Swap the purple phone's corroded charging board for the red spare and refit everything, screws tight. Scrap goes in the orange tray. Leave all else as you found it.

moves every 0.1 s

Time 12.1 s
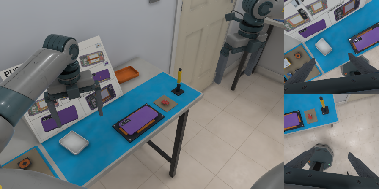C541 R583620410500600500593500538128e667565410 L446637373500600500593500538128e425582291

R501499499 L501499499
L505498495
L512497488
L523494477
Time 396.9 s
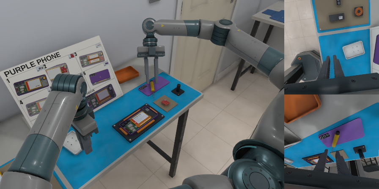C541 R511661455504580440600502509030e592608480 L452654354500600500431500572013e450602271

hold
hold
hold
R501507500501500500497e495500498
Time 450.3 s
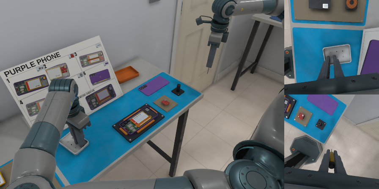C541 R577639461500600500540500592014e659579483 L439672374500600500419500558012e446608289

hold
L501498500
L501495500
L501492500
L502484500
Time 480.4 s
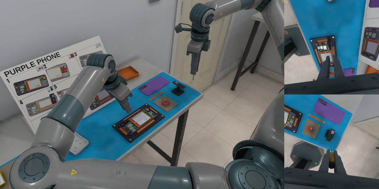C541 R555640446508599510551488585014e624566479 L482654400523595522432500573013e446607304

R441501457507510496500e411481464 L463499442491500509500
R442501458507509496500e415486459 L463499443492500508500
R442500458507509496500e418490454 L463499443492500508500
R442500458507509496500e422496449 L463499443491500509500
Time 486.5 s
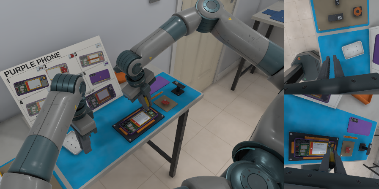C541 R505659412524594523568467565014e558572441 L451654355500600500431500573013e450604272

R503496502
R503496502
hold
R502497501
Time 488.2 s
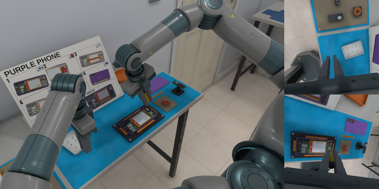C541 R505651412525594524568466565014e559567440 L451654355500600500431500573013e450604272

R531458520498497501500e534474522 L509499508500501500500
R542469527496495502500 L517499517500503501500
R550483534494493503500 L529500531500505502500
R554492537493492504500 L539501543500506503500
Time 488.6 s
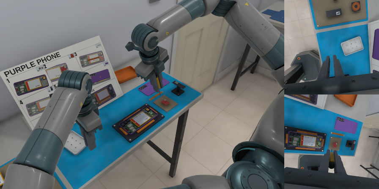C541 R518640421521595522565470569014e575559451 L456654360499600500433499575013e448603277

R556498537493492504500e564502550 L546501550500507504500e492493558
R556499537493492504500e567505547 L549502552500508504500e495492564
R556499536494491504500e570508543 L550501552501508504500e498491568
R556499536494491504500e573514540 L550501553501508504500e501493570
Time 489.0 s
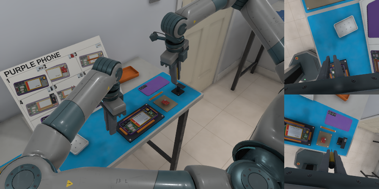C541 R537639434513598515559480578014e599560468 L472655378494600500441496580013e447600299

R556499536494491504500e576518536 L550501553501508503500e506494573
R556499537493491504500e578522532 L550501554501508503500e512494573
R556499537493491503500e580525527 L550501554501508503500
R556500537493492503500e580528521 L549504553501508504500
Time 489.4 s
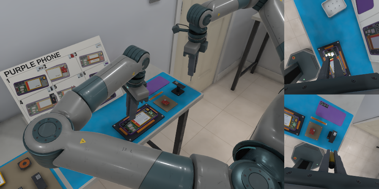C541 R556639447506599509551490586014e627567480 L489656396490599502449494586013e450597325

R554500535494492503500e579529515 L546513548501507503500
R550499533495492504500e573529508 L540524542501506502500
R541499526496493503500e558523503 L529529531501503501500
R530499519497495502500e541519501 L519527519
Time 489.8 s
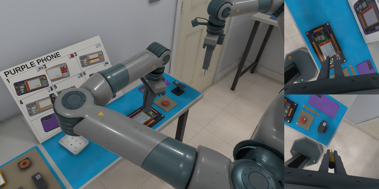C541 R574639459500600502543498590014e654577483 L504663412487599502455492589013e458600346

R517499510 L509517509
L503508502
hold
hold
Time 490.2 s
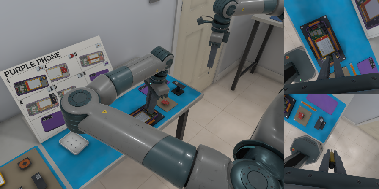C541 R578639461500600500540500591014e660579483 L506667414487599503455491589013e459602349

hold
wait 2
R499498498 L499500498
R498498497 L498500497
hold
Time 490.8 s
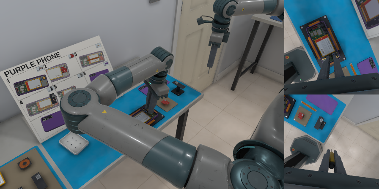C541 R578639461500600500541500591014e660579483 L506668414487599503456491589013e459602349

hold
hold
hold
L501502499
L501504499
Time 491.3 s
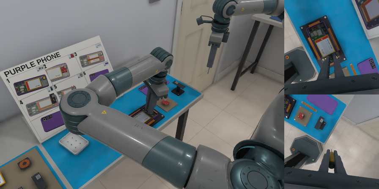C541 R578639461500600500541500591014e660579483 L506668414487599503455491589013e458603349

L501505499
L500504499
L500503499
L500502499
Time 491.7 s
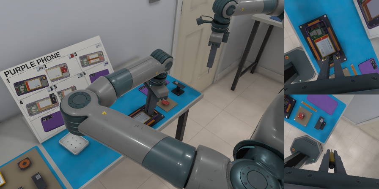C541 R578639461500600500541500591014e660579483 L506670414487599503455491589013e458604349

hold
L500500498
L500500498500500500497
L500500498500500500496
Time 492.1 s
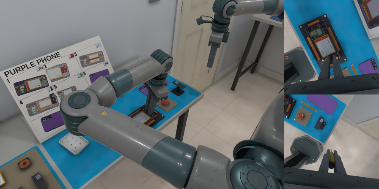C541 R578639461500600500541500591014e660579483 L506670414487599503455491589010e458604349

hold
L500500499500500500497
hold
hold
L500499499500499500500
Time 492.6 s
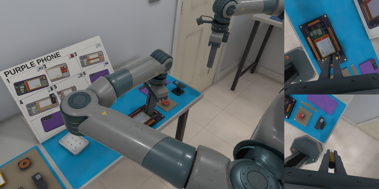C541 R578639461500600500541500591014e660579483 L506670414487599503455492589008e458604349

L500498499500497500500
L500497499500494500500
L501497498501490500500
L501497498501488500500
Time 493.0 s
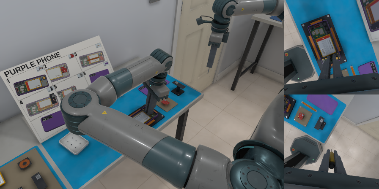C541 R578639461500600500541500591014e659579483 L506670414487599502448492585008e459604349

L501497498501488500500
L501497499500490500500
L501496499500493500500
L501496499500496500500
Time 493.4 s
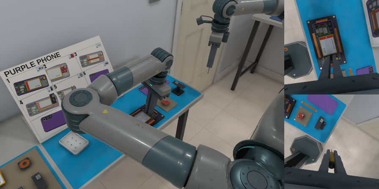C541 R578639461500600500541500591014e660579483 L506669414487599500438492578008e459603350

L501495499
L500494498
L500494498
L500495498
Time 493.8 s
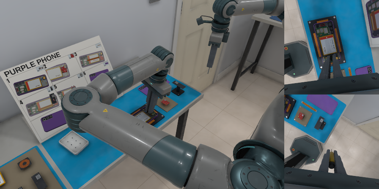C541 R578639461500600500541500591014e660579483 L506667414487599500438492578008e459602350

L500497499
hold
hold
hold
L502491504
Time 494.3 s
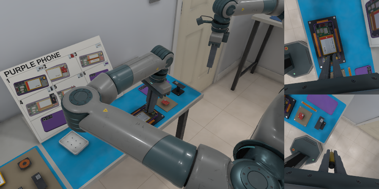C541 R578639461500600500541500591014e660579483 L506667414487599500438492578008e459602350

L503483511
L503477527
L501477541
L499482553
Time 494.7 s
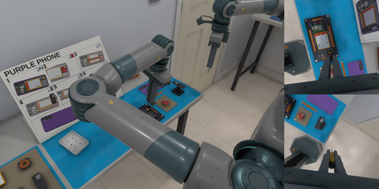C541 R578639461500600500541500591014e660579483 L507660424487599500438492578008e463598356

L496488558
L493493560
R500499498 L490495560
L485496559502500502500
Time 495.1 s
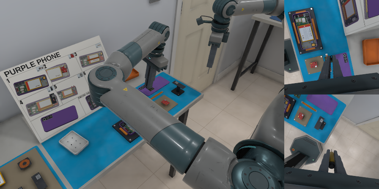C541 R578639461500600500541500591014e659579483 L505657446487599499438493578008e473597369

L481497557504500503500
L475498555507499506500
L470500553509499508500
L464501550511499510500
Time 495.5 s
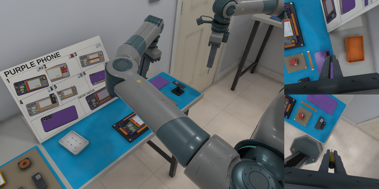C541 R578639461500600500541500591014e659579483 L497657465481598505437484576008e484597379

L461502548511499510500
L459504546511499510500
L461507543510499509500
L468513534508499507500
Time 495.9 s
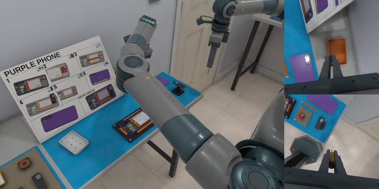C541 R578639461500600500541500591014e659579483 L483659482472595515439470573008e491598385

L478516522
L488513511
L494506503
hold
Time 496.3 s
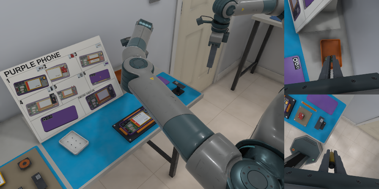C541 R578639461500600500541500591014e659579483 L479663486469594518439466572008e495602389

hold
hold
L494500502
L489500504
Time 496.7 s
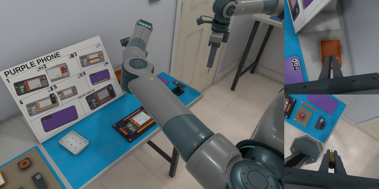C541 R578639461500600500541500591014e659579483 L478663487469593518439466572008e495602388

L490499503
hold
hold
hold
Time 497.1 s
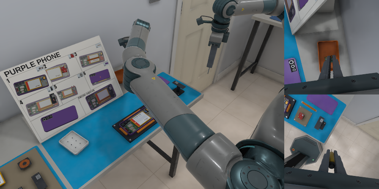C541 R578639461500600500541500591014e659579483 L476663487469593518439466572008e496603390

hold
L500505499
L500511499
L500515498
L500513498
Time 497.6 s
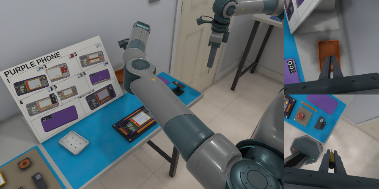C541 R578639461500600500541500591014e659579483 L476667488469593518439466572008e496604390

L500509498
L500506498
L500503498
L500502498
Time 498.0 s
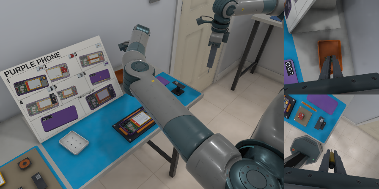C541 R578639461500600500541500591014e659579483 L476669488469593518439466572008e496606390

hold
hold
hold
L500499498500500500508
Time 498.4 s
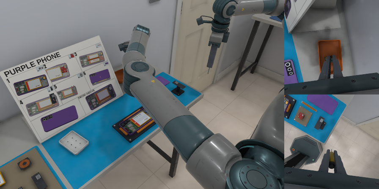C541 R578639461500600500541500591014e659579483 L476670488469593518439466572008e496606390

hold
hold
L501495498
L501490497
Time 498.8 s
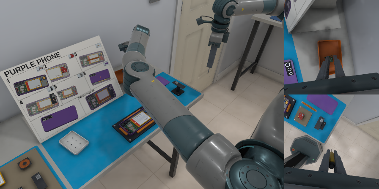C541 R578639461500600500541500591014e659579483 L476670488469593518439466572016e496606390

L504483494
L508478489500500499497
L518473479499500498500
L528471468498500496500
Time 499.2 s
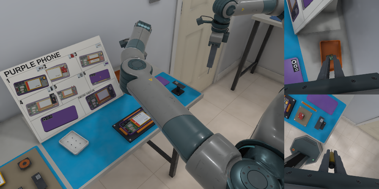C541 R578639461500600500541500591014e659579483 L478663485470594518439466572013e493602387

L538478457496500494500
L543488451495500491500
L546496447494500489500
L547499447493500488500
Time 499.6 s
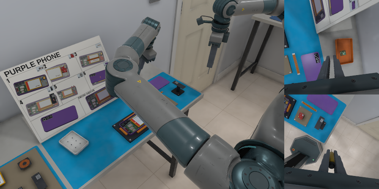C541 R578639461500600500541500591014e659579483 L492658469477596514437475573013e482597378

L547499446493500488500
L548500446493500489500
L548500446493500489500
L547501447493500489500
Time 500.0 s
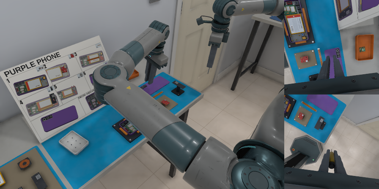C541 R578639461500600500541500591014e660579483 L508658451490599507435488575013e475598371

L544509450493499490500
L540519455494499492500
L530524466
L521524477498500497500
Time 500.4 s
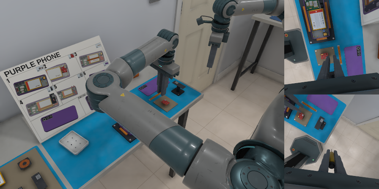C541 R578639461500600500541500591014e659579483 L522663436499600501433498575013e471603368

L511515488
L505507494
hold
L500500498
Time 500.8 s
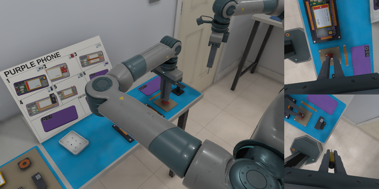C541 R578639461500600500541500591014e659579483 L525667433500600500433500575013e471605367

hold
hold
L500502499
L499506499500501500500
L499507499
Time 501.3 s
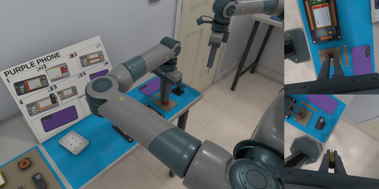C541 R578639461500600500541500591014e659579483 L524669433500600500434500575013e471606367

L499506499
L500503499
hold
hold
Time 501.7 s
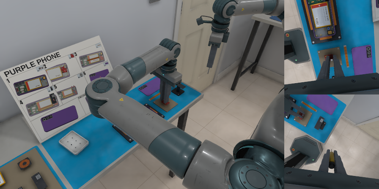C541 R578639461500600500541500591014e659579483 L524670433500600500434500575013e471607367

L500499498500500500497
hold
L500499498500500500497
hold
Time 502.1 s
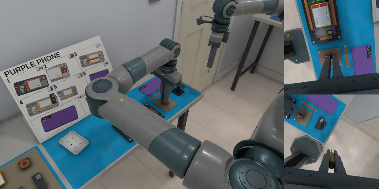C541 R578639461500600500541500591014e659579483 L524670433500600500434500575008e471607367

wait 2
L497491496
L493484491
L482484480501499500500
L472489468500498500500
